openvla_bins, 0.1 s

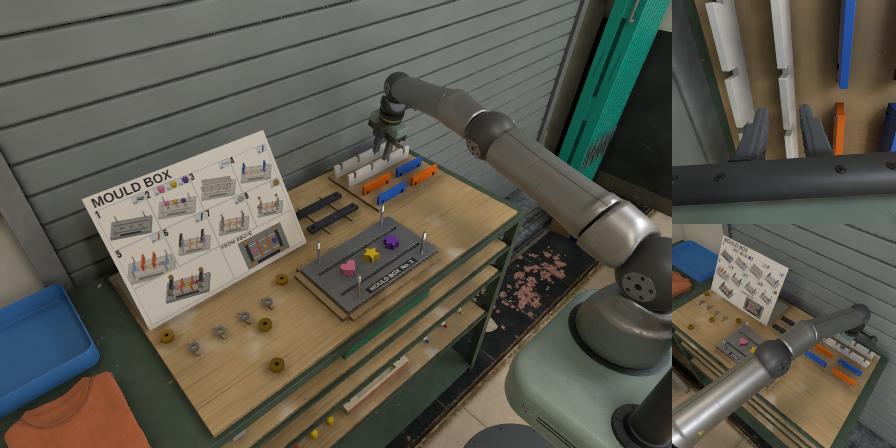R 136 -216 1368, -13 65 75, 64 63 -44, 29. Camera 807, 0 -77 -64

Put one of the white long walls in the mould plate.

128 128 129 128 128 128 68
